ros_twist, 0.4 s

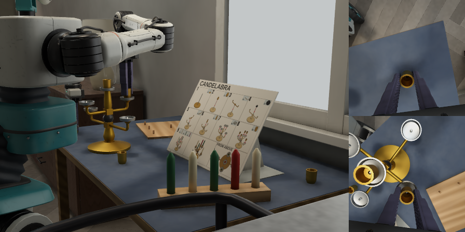R 490 43 202, 0 0 -100, 95 31 0, 28. L 489 349 28, 0 0 -100, 51 86 0, 29. Base. Camera -581 -980 401, 78 59 -19, 60 -80 0

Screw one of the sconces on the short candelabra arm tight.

right_twist: {linear: {x: 0.000, y: 0.000, z: 0.000}, angular: {x: 0.00, y: 0.00, z: -2.09}}
right_gripper: {position: 0.000}
left_twist: {linear: {x: 0.000, y: 0.000, z: 0.000}, angular: {x: 0.00, y: 0.00, z: 0.00}}
left_gripper: {position: 0.000}
cmd_vel: {linear: {x: 0.000, y: 0.000}, angular: {z: 0.000}}
